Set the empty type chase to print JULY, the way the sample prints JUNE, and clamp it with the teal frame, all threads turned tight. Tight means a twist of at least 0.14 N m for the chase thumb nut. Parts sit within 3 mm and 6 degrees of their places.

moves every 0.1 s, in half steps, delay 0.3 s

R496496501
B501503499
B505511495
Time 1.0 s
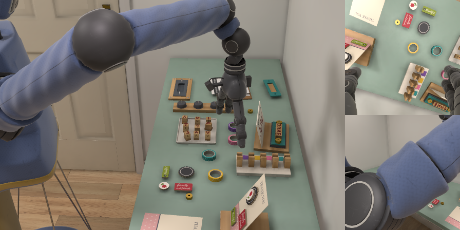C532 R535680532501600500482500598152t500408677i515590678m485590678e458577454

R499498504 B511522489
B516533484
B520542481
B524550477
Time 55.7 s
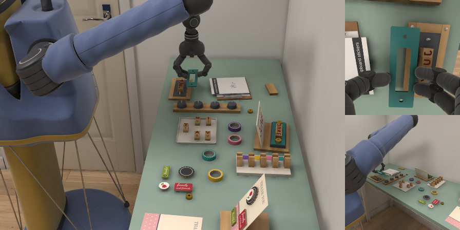C532 R506725698501600500401501510040t500468659i515530660m485530660e508602596

R484514503
R494506500
hold
hold
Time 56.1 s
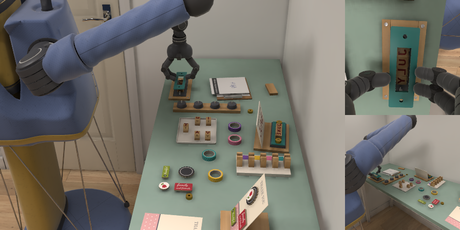C532 R497728699501600500401501512040t500468659i515530660m485530660e509604598

hold
R503502503495500504500
R508506504492498507500
R506506504494498506500
R501506502
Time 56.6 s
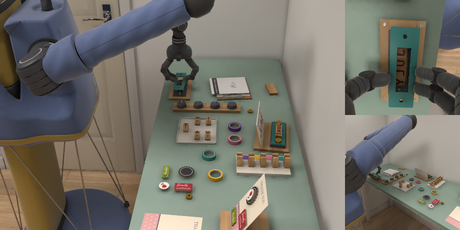C532 R497729699500600500401500512040t500468659i515530660m485530660e509605599

R498506501
R496508501i500496498
R498508501
R498506501
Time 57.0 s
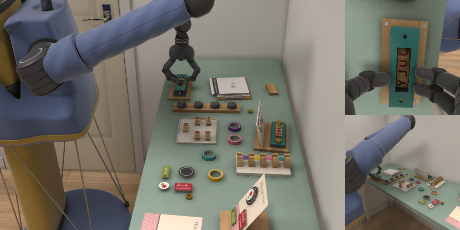C532 R498731699496600496401497511040t500468659i515530660m485530660e510606601

R498502501
R499500503
hold
hold
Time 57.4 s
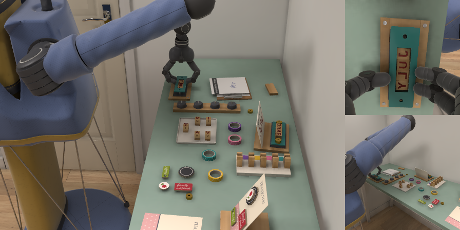C532 R498733699496600496401497511040t500468659i515530660m485530660e510607601

R498502501501500497500
R497508499
R497512499502500499500
R498514501
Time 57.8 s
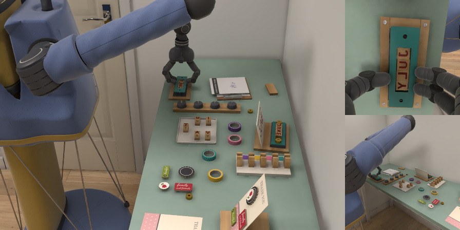C532 R498733699497600497401497511040t500468659i515530660m485530660e510607601

R499512503
R499508503
hold
R498500501
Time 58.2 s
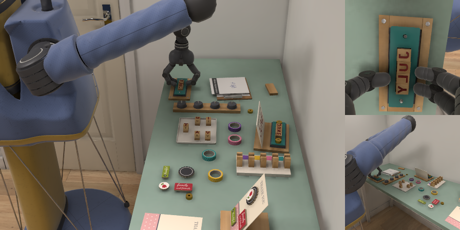C532 R498736699497600498401497511040t500468659i515530660m485530660e511610601

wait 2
Rt500503499i500497499m500498500
Rt500501500i500499500m500499500
Rt500499500i500501500m500501500
Rt500497500i500502500m500502500
Rt500496500i500504500m500504500
Rm500503500
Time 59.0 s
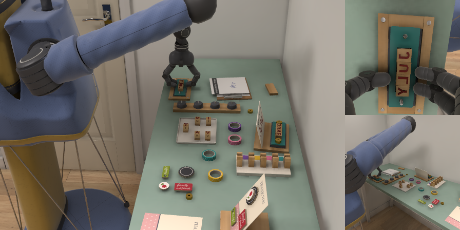C532 R498737699497600498401498511040t500468659i515530660m485530660e511610601

hold
hold
R498496501
R498488501
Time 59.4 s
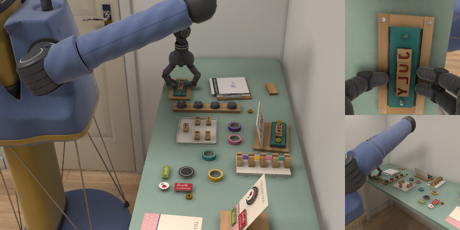C532 R498737699497600498401497511047t500464659i515534661m485534660e511610601

R498476501
R498458492
R498446475500496500500e487462466
R499452437500494500500e488460430
R500466401500492500500e492472397
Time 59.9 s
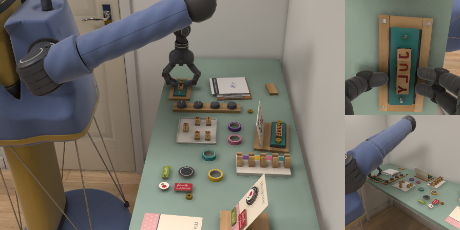C532 R498734699497600498401498511047t500464659i515534661m485534660e511609600

R501482378500490500500e493484378
R502492369500490500500e490490369
R500498370500490500500e485496368
R501498372498490501500e479496374
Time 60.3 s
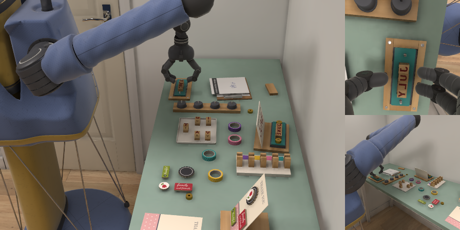C532 R498725683498600498400498506047t500464659i515534661m485534660e508600580

R502498374498490501500e472500373
R502498374498490501500e466502368
R501498372498490501500e458504369
R500498370498490501500e452508368
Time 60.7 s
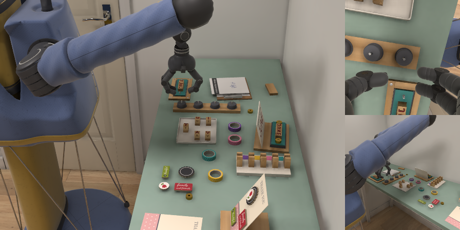C532 R498725655499600499400499498047t500464659i515534661m485534660e503599552

R500498370500490500500e441510368
R502496374500490500500e434510372
R499498372498490501500e429516376
R501498372498490501500e422518380
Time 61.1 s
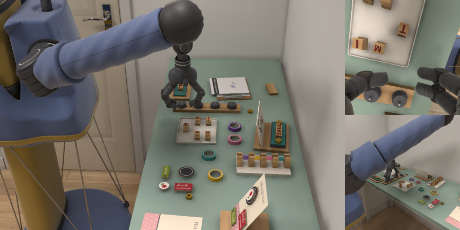C532 R499725631499600499400499492047t500464659i515534661m485534660e495600531

R502498374497490499500
R502498374497490499500
R501498372497490499500e407534393
R501496372500490500500e398536398
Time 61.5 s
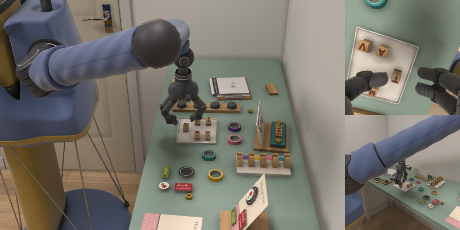C532 R499725600499600500401499483047t500464659i515534661m485534660e475604498

R501496372498490501500e398538404
R502498374497490499500e399542415
R504498373497490499500e397546422
R504496373497492499500e400550429
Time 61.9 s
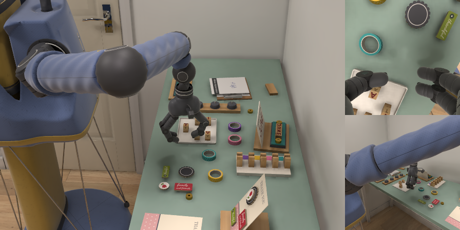C532 R499725572499600501403499476047t500464659i515534661m485534660e453611476

R503498371497492499500e403554439
R504500373497490499500e408552448
R501508386497490499500e423544462
R503512405497492499500e439528473
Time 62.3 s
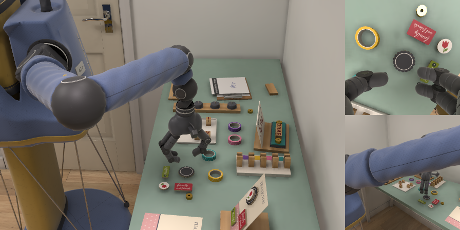C532 R500725544500600501405500469047t500464659i515534661m485534660e431622460

R503518438e464518484
R502518468496498499500
R501510489
hold
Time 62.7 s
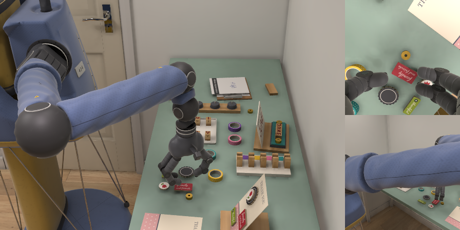C532 R500727523500600501407500463047t500464659i515534661m485534660e419628454

hold
hold
hold
hold
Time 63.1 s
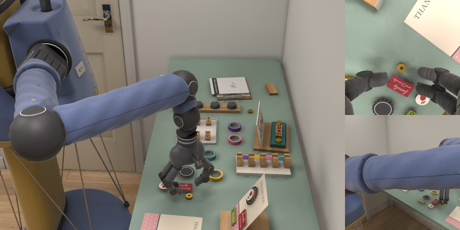C532 R500730519500600500407500462047t500464659i515534661m485534660e417629453

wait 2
R504516499t500504500i500496500m500495500
R507536496502498499500
R505542496i500495500m500495500
R500534500t500506500i500495500m500495500
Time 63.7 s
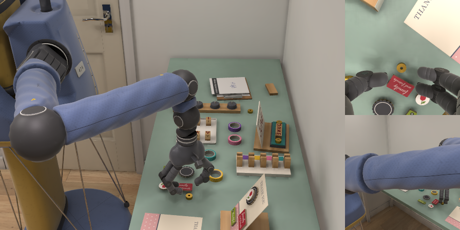C532 R501731519500600499407500462046t500465659i515534661m485533660e418630454

R499522503t500504499i500497499m500498500
R499512503t500503500i500497500m500498500
Rt500501499i500497499m500498499
Rt500505498i500494498m500494498
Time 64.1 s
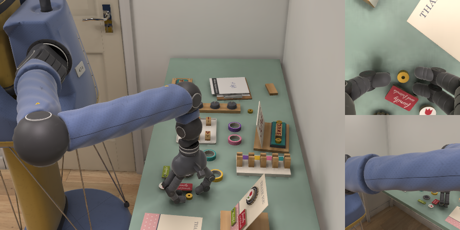C532 R502739518500600500408500461034t500471659i515528660m485527660e419633453

R498498501t500500499i500499500m500499500
Rt500503499i500497499m500497499
Rt500498501i500502501m500503501
Ri500502501m500502501
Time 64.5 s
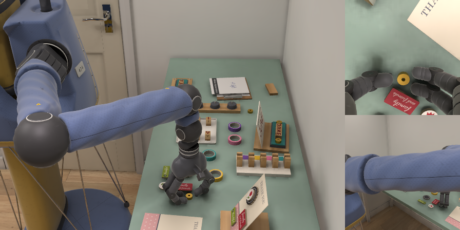C532 R502740518500600500408500462027t500474657i515524659m485524659e418633453

Rt500504501i500496501m500496501
Rt500505501m500496501
Rm500495500
Rt500504500i500495500m500495500
Ri500495500m500495500
Rt500503500i500495500m500495500
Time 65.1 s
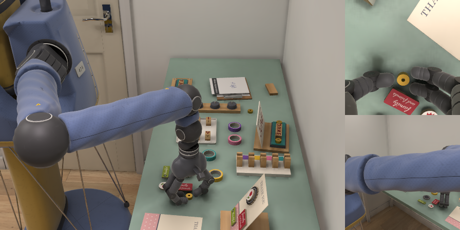C532 R502740518500600500408500462022t500477658i515521660m485522660e418633453

Rt500503500i500495500m500495500
Rt500504500i500495500m500495500
Rt500498500i500499500m500501500
Rt500501499m500499499
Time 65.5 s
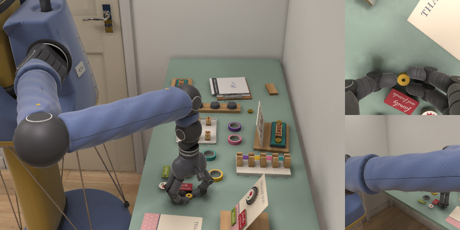C532 R502740518500600500408500462014t500480659i515516660m485517660e418633453

Rt500502498i500499499m500498498
hold
R497494503t500503499i500498499m500497499
R499486503
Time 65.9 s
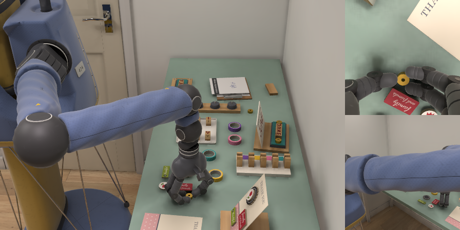C532 R502740518500600500408500462012t500480659i515514660m485516660e418633453

R499480503
R499476503
R499476503e496490501
R499478503m500497499
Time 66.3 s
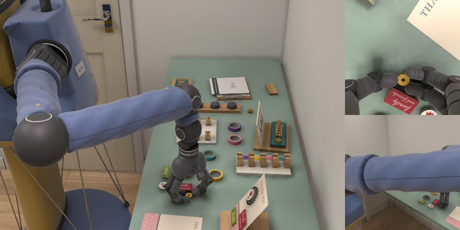C532 R502739518500600500408500462011t500481658i515514660m485515660e418633453

R498472507500496500500t500503499
R498458513500490500500
R497450537498478501500i500497499
R495456571498468501500
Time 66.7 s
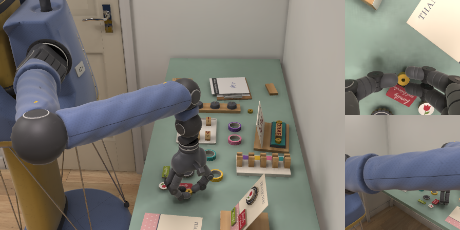C532 R502735518500600500408501461011t500481658i515514660m485515660e417631453

R496466600500460500500e554450531
R494480613501456502500e567448539
R493490616501456502500e572454542
R493496618503454501500e577458549
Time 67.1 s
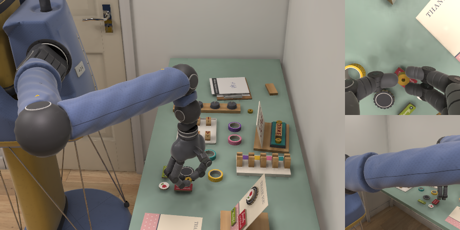C532 R501727526500600500414500448011t500481658i515514660m485515660e422626456

R494496619502454499500e580462554
R494496619502454499500e583464562
R493496622503454501500e581462564
R494496619503456501500e581468571
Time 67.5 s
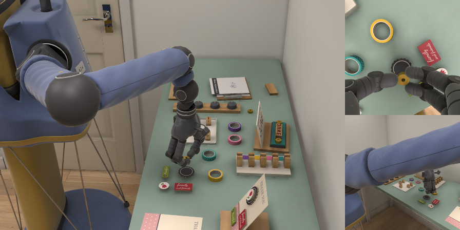C532 R501724550500600499436499423011t500481658i515514660m485515660e439613466

R494498619503454501500e581472575
R495498621504454499500e577472583
R495496621504454499500
R493496622503454501500
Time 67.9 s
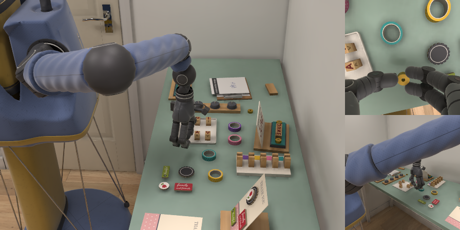C532 R500724578500600499468499405011t500481658i515514660m485515660e463602487

R495496621503454501500e571484597
R494498619502454499500e566484601
R494496619502454499500e561484605
R494496619502456499500e556490604
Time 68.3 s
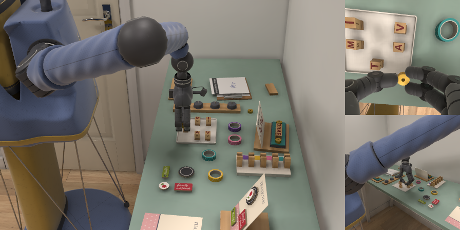C532 R499724603499600499502499400011t500481658i515514660m485515660e480596509

R496496619502456499500e550492604
R494498619503454501500e544494606
R494498619503454501500e539494609
R494496619502454499500e535496609
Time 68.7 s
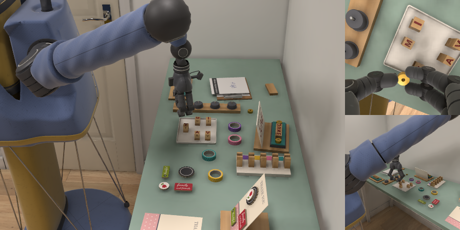C532 R498724628500600499535499406011t500481658i515514660m485515660e492592534

R494496619502454499500e528498609
R494498619502456499500e522498608
R494498613502458499500e516500602
R494496600502462499500e510500591
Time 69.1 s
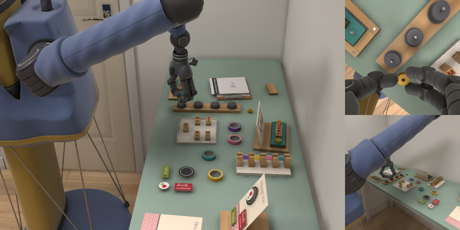C532 R497724650500600499561500421011t500481658i515514660m485515660e499590553

R496496579502470499500e505500570
R496498554502480499500
R496498527502490499500
R497498511502496499500
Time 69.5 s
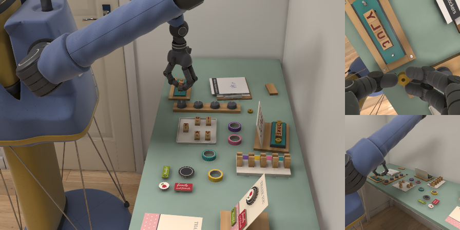C532 R496723676500600499584500446011t500481658i515514660m485515660e502589580

R499498503
hold
hold
hold
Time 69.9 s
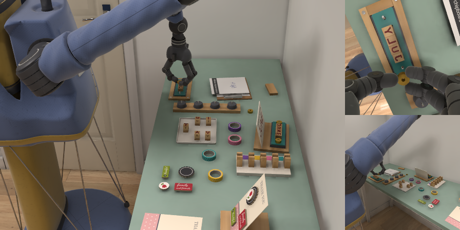C532 R496723681500600500588500452011t500481658i515514660m485515660e502589583

hold
R496500501
hold
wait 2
R499516503
